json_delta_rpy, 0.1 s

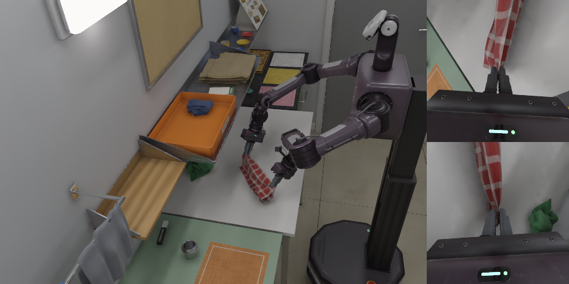R 617 -14 100, 26 42 -87, 73 51 46, 7. L 446 193 99, 46 18 -87, -62 -63 -46, 3. Base. Camera 258 1483 1324, 27 -76 -59, -96 -28 -8

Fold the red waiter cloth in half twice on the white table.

{"right": {"position": {"x": -8.2, "y": -5.8, "z": -10.2}, "rotation": {"roll": -1.6, "pitch": 1.8, "yaw": 0.5}, "grip": 0.07}, "left": {"position": {"x": -7.4, "y": -6.7, "z": -10.7}, "rotation": {"roll": -1.6, "pitch": 1.7, "yaw": -0.2}, "grip": 0.01}}
